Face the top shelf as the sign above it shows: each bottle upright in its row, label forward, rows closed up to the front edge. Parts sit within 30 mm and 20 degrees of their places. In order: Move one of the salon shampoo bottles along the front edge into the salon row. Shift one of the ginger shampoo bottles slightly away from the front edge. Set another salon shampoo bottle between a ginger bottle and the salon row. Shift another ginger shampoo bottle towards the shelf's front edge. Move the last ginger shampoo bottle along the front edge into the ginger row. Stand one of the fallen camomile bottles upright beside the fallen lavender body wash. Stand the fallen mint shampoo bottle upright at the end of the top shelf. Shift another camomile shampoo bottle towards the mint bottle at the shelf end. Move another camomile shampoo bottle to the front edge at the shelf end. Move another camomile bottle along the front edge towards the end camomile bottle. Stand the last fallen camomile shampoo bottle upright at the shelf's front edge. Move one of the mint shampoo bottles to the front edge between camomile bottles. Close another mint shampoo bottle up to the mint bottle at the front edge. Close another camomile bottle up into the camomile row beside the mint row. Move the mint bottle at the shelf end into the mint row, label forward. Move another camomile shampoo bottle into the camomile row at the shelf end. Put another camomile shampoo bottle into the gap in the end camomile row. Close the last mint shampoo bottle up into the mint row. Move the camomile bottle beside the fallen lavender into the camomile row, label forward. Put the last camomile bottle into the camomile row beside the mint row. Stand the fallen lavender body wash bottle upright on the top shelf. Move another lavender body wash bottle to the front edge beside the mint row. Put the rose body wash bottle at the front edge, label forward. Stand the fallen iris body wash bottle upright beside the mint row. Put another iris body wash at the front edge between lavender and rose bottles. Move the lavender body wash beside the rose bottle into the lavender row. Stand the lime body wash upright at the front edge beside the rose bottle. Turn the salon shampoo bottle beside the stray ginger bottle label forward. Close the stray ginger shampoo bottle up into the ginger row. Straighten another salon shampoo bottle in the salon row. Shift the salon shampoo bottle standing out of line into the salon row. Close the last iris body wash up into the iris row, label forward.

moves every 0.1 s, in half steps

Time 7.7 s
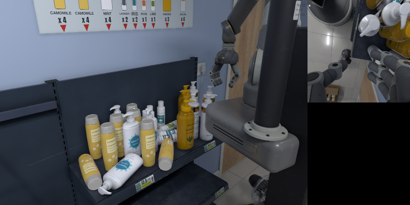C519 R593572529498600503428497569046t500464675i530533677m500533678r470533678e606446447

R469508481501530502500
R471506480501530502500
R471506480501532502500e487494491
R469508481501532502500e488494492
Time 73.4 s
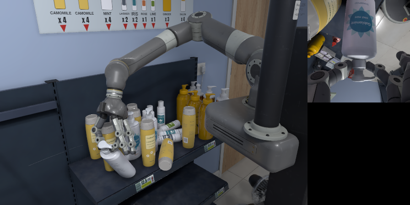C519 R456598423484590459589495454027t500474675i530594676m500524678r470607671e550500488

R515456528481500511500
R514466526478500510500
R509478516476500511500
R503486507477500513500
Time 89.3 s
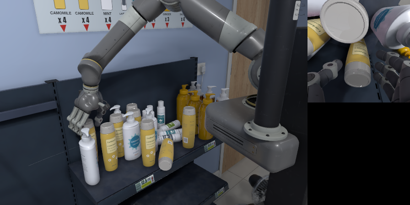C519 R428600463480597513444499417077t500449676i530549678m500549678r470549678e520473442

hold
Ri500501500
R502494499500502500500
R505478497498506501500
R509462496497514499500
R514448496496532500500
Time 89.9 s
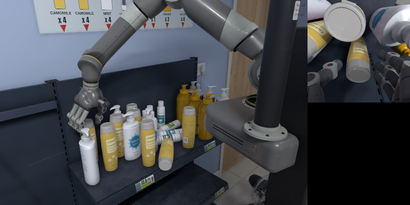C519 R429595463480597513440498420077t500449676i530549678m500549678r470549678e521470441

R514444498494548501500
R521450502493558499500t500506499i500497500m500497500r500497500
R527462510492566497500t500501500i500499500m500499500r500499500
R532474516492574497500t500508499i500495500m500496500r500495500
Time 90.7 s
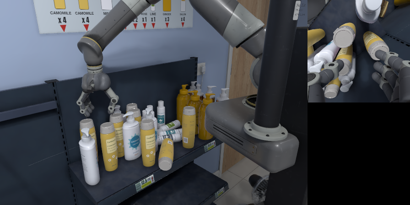C519 R442582468497599514401495514070t500453676i530546678m500546678r470546678e524462431

R540494525492582502500
R540496525492582502500
R543496526493582503500
R544496528494582505500
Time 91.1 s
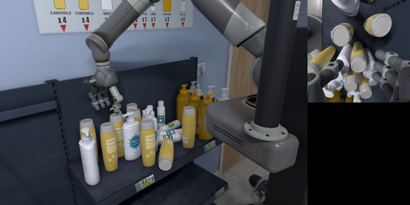C519 R451580474502600508429496571071t500452676i530546678m500546678r470546678e526460432

R543496526494582505500
R543496526494582507500
R541498527496582506500
R541500527496582506500
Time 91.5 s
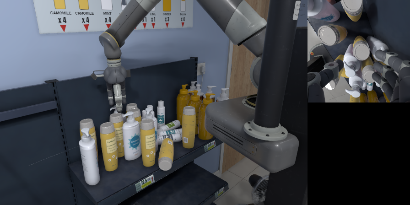C519 R461580479501600503486497599071t500452676i530546678m500546678r470546678e529457431

R541502527499582507500
R542504529501582506500
R539508533500580504500
R536514534499574503500
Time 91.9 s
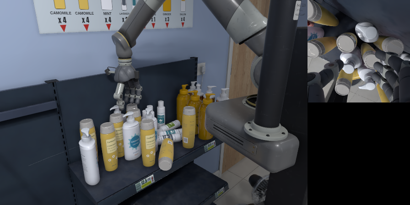C519 R469581486497600503547499588071t500452676i530546678m500546678r470546678e532455430

R531518534497562499500
R521514530498548496500
R513512523498534496500
R508510516497524499500
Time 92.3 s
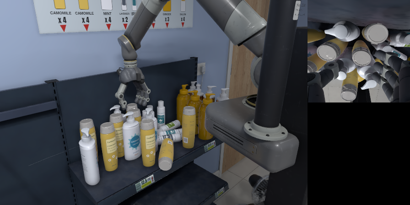C519 R474584492500600501577500564071t500452676i530546678m500546678r470546678e529458431

R507508515497516499500
R503504507499508498500
hold
R498500501
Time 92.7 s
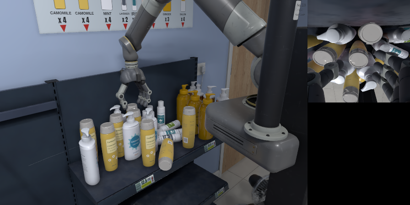C519 R475585494500600501582500557071t500452676i530546678m500546678r470546678e528459432

hold
R500508500
R500532500
R500554500t500506500i500494500m500494500r500494500
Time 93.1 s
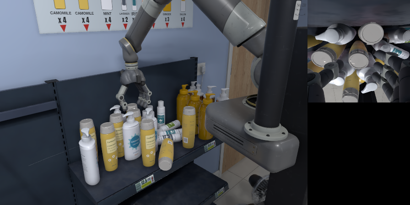C519 R475588494500600501582500558071t500452676i530546678m500546678r470546678e527460433

R500554500t500512500i500488500m500488500r500488500
R500540500t500512500i500488500m500488500r500488500
R499520498t500512500i500488500m500488500r500488500
Rt500501500i500500499m500498500r500499500
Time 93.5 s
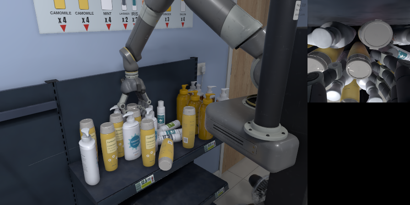C519 R475597494500600501582500558054t500461676i530533678m500539679r470533678e523464435

R499504498t500511497i500497499m500491498r500496498
R499504498t500522493i500493498m500485496r500492497
Rt500528490i500488497m500481495r500488496
R499502498t500525492m500479496
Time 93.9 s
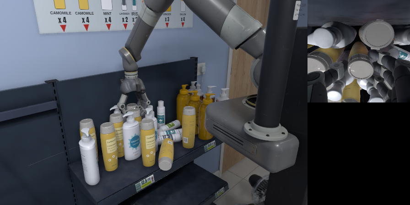C519 R475597494500600501582499558052t500467674i530526676m500542678r470526676e523464435

Rt500526492i500491498m500470494r500491498
Rt500525492
hold
Rm500470493
hold
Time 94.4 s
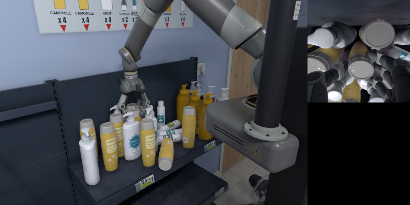C519 R474597494501600501582499558051t500467675i530524676m500542678r470524676e523465435

R500500500
R500494500
R500486500
R500474500
R501468502
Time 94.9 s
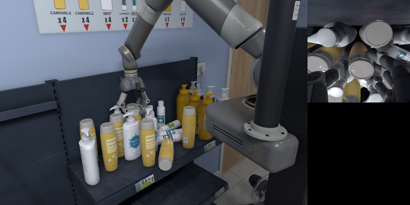C519 R474594494500600501582499558051t500467675i530524676m500542678r470524676e524463434

R501476502
hold
hold
hold
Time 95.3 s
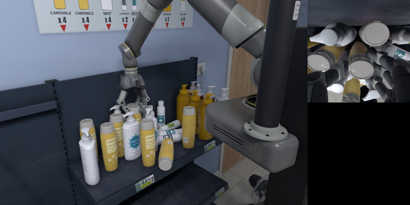C519 R474592494500600501582500558051t500467675i530524676m500542678r470524676e525462434

hold
R502482499
R502466499
R503450501
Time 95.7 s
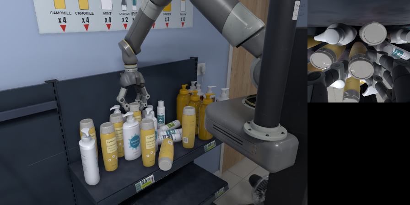C519 R475588494500600501582500558051t500467675i530524676m500542678r470523676e526461433

R504444500
R503442503
R503440503
R503436503
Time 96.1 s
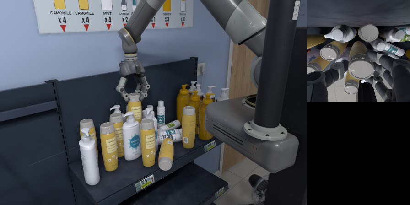C519 R475575494500600501582500558051t500467675i530524676m500542678r470523676e531456430

R503428501
R503420503
R505414502
R508410498
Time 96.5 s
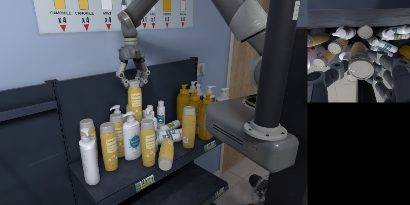C519 R476558495500600501582500558051t500467675i530524676m500542678r470523676e537451427

R507406492499498498500
R509402481499496498500
R506402466500494500500
R507414444500492500500
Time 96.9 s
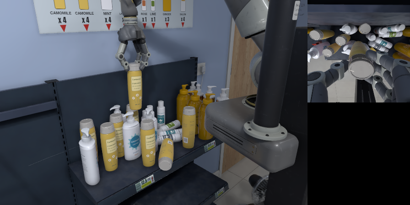C519 R478537489500600501580499560051t500467675i530524676m500542678r470523676e545445422

R503434421499492498500
R494466401499492498500
R486498390499490498500
R480530390499490498500
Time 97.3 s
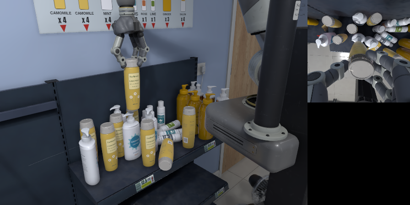C519 R476533468500600501575499566051t500467675i530524676m500542678r470523676e555439414

R474554402499490498500
R471576414500490500500
R468590422500490500500
R470598430500488500500
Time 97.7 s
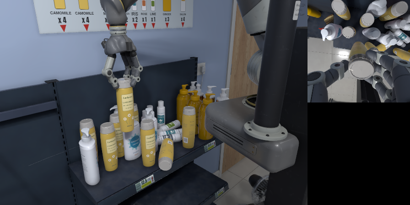C519 R470551449501600501570498571051t500467675i530524676m500542678r470523676e552440410

R470602435500488500500
R470604439500490500500
R470604439501490502500
R470606439499490503500
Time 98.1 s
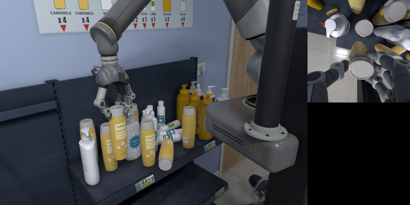C519 R464572437502600502565497576051t500467675i530524676m500542678r470523676e539446408

R471598443499490503500
R482558466
R496516491
hold
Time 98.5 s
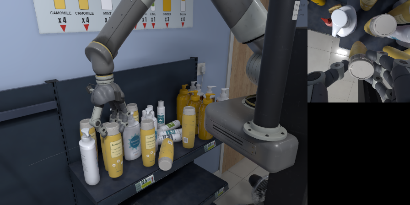C519 R460586429501600501561498579051t500467675i530524676m500542678r470523676e530451406

hold
hold
hold
hold
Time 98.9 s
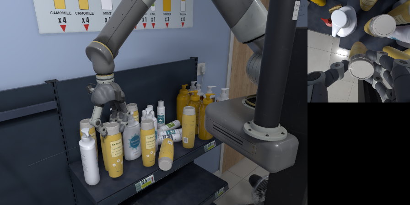C519 R460586429501600501561499579051t500467675i530524676m500542678r470523676e531451406

hold
hold
R495514489
R488530479502500499500
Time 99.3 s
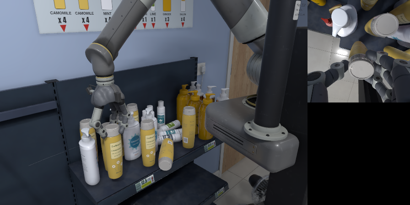C519 R459588428501600501561498579051t500467675i530524676m500542678r470523676e530452406

R487540477
R489540481
R496530491
R501520497t500519494i500495498m500477495r500496499
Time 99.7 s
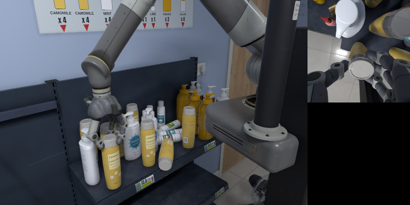C519 R457596424501600502561498579051t500467675i530524676m500542678r470523676e524457404

R503508501t500506499i500498500m500492499r500499500
R503504503t500499500i500501500m500501500r500501500
Rt500498500i500502500m500502500r500502500
R504504505t500498500i500504500m500503500r500504500
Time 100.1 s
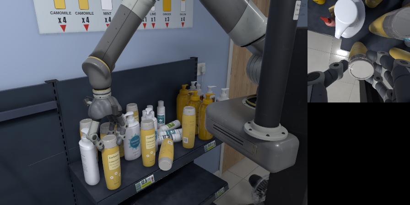C519 R457597424501600502561498579056t500464675i530525676m500544678r470524676e523457405

Rt500497500i500505500m500504500r500505500
R503502503t500487501i500521502m500512500r500521502
R503502503t500484501i500523502m500509500r500524502
Rt500485500i500515501m500503499r500516501
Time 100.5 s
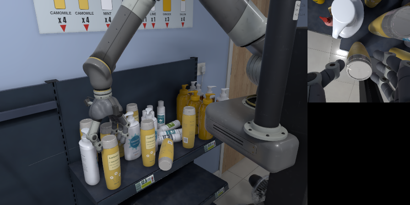C519 R458597425501600502561498579077t500453676i530545678m500553679r470545678e523457405

Rt500495500m500497499r500505500
Rt500501500m500494500
Rm500495500
Rt500502500
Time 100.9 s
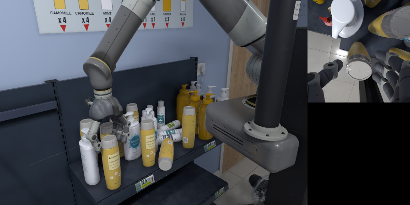C519 R458597425501600502561498579073t500451676i530547678m500547678r470546677e523457405

Rr500500501
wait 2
R500484500t500498500i500502500m500502500r500502500
R503468501500502500500
R510454507498506501500
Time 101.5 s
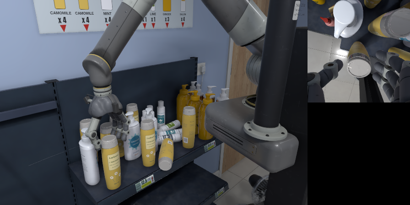C519 R458594425501600502562498579075t500450676i530548678m500548678r470548678e525455405

R520448515496512502500t500499500
R533452533496518502500
R551462549498526501500
R567478568500534500500
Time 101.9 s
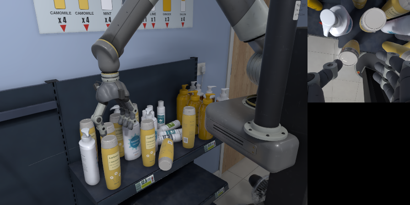C519 R465584432499600500572500569076t500449676i530548678m500549678r470548678e535449407

R579490580499538498500
R584498587499540498500
R581502584501540497500
R569506574501534497500
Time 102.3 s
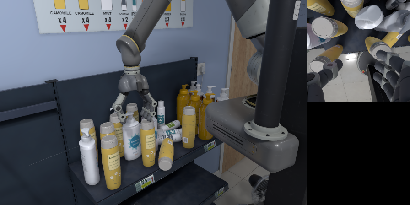C519 R483583450500600500590500545076t500449676i530548678m500549678r470548678e542445412

R554510561502528499500
R537512542502520499500
R522510525500512500500
R509504511
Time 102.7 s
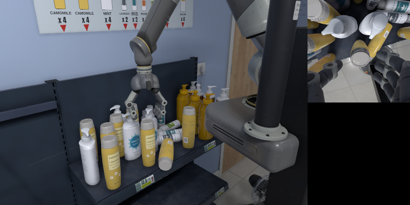C519 R492585460500600500596500529076t500449676i530548678m500549678r470548678e543444415

hold
R500500500
hold
R500504500
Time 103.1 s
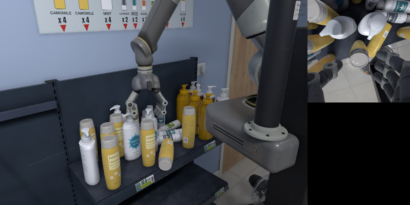C519 R492585460500600500596500529076t500449676i530548678m500549678r470548678e543444415

R500528500
R500552500500502500500t500504500i500496500m500496500r500496500
R500554500t500512500i500488500m500488500r500488500
R500542500t500512500m500488500r500488500
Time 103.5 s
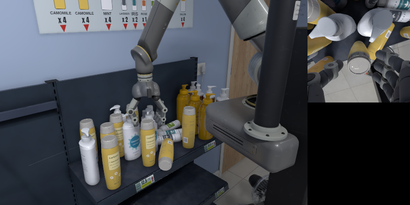C519 R492594461500600500596500528068t500453676i530544678m500545678r470544678e537448418

R501522497t500512500i500488500m500488500r500488500
R499506498t500512500i500489500r500488500
R497500499t500504499i500499500m500497499r500498499
R497500499t500514496i500497499m500490498r500496498
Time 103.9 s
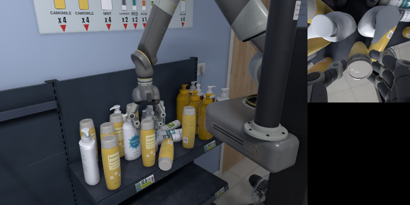C519 R492597460500600500596500528054t500462676i530532678m500540678r470531678e535449419

Rt500524492i500492497m500483496r500492497
R497500499t500527491i500489497m500481496r500490497
Rt500527491i500489498m500475495r500489498
Rt500526491i500489498m500471494r500492499
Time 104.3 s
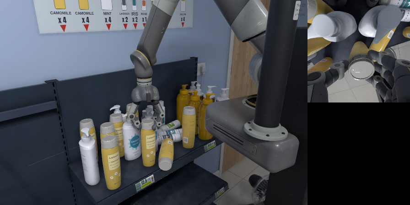C519 R491597460501600500596499528052t500467675i530527676m500542678r470524675e535450418

Rt500526491m500470494
hold
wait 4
R500494500
R500486500
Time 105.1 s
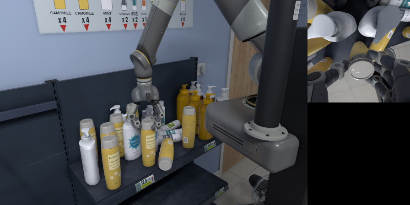C519 R491597460501600500596499528051t500467675i530526677m500542679r470522676e535450418

R500476500
R501470502
R500476500
hold
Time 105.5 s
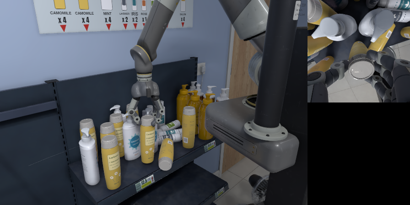C519 R491592460500600500596500528051t500467675i530526677m500542679r470522676e538447417

hold
hold
hold
R488488484500496500500m500470492
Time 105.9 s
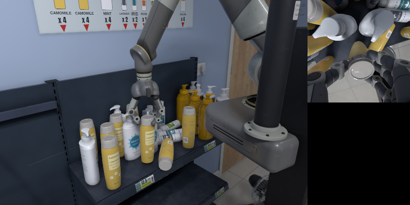C519 R491592460500600500596500529051t500467675i530526677m500542679r470522676e538447417

R472480462500492500500
R451488437502488495500
R442502421503486492500
R445516428501486493500
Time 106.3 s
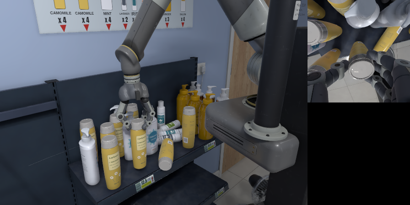C519 R480591446504600501593496538051t500467675i530526677m500542679r470522676e535449410

R460526448499490498500
R481526473500494500500
R494524492t500520494i500493498m500477495r500496499
R499514498t500507499i500498500m500492499r500499500
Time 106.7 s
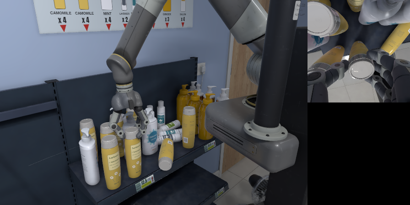C519 R476597441505600502591495541052t500467675i530526677m500542679r470522676e529453408

R503502501t500499500i500501500m500501500r500501500
R505502502t500498500i500502500m500502500r500502500
Rt500497500i500503500m500503500r500503500
R504502500t500496500i500504500m500503500r500505500
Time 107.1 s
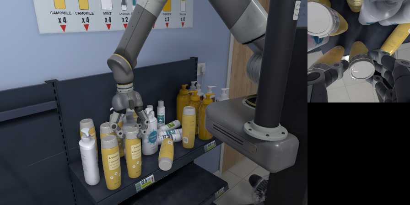C519 R476597441504600502591495541058t500464675i530528677m500545679r470524676e529453408

Rt500487500i500519500m500511499r500520501
R503500501i500523501r500525502
Ri500522501m500508499r500527501
R501500502i500510501m500501500r500512501
